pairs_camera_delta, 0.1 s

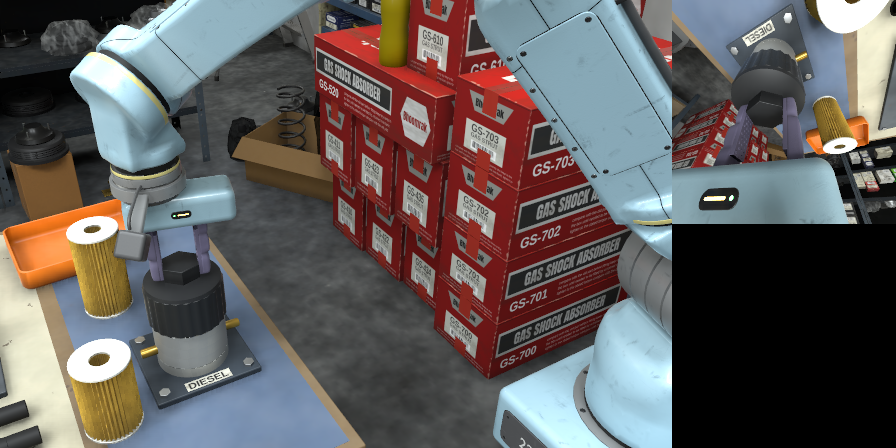R -177 43 687, 0 85 52, -96 15 -24, 35. Base. Camera 524, 0 -85 -52

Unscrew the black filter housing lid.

position x=+4 y=+2 z=-7 rotation rx=-0.5 ry=-23.9 rz=-14.6 grip=-35
